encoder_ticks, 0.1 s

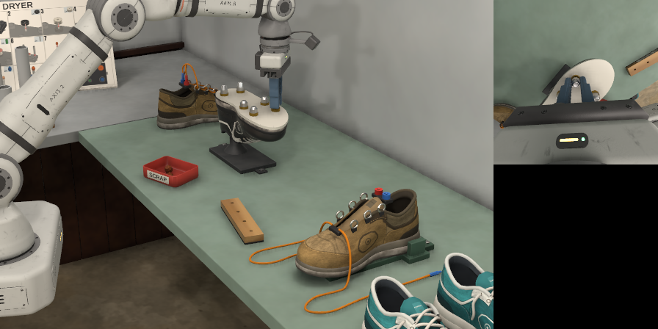R joints -22 40 59 0 80 -136, 672 249 180, 0 0 -100, -38 -93 0, 16. Torso joints 339. Camera 371 -1527 777, 12 91 -39, 99 -14 -1
1796,2508,2724,2046,2958,505,16,339

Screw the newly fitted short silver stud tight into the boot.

1794,2508,2723,2045,2959,826,0,338
